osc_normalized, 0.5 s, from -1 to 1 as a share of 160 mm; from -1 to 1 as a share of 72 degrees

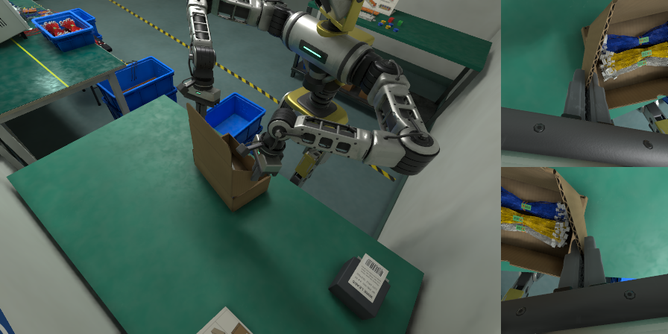R 475 -129 202, 20 10 -97, 44 -90 0, 2. L 477 170 202, 20 -10 -97, -45 -89 0, 2. Base. Camera 791 448 787, -44 -42 -79, -77 63 9

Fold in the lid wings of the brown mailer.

[-0.039, 0.216, 0.002, -0.005, -0.001, -0.433, 1.00, -0.038, -0.219, -0.004, 0.007, -0.002, 0.435, 1.00, 0.000, 0.000, 0.000]
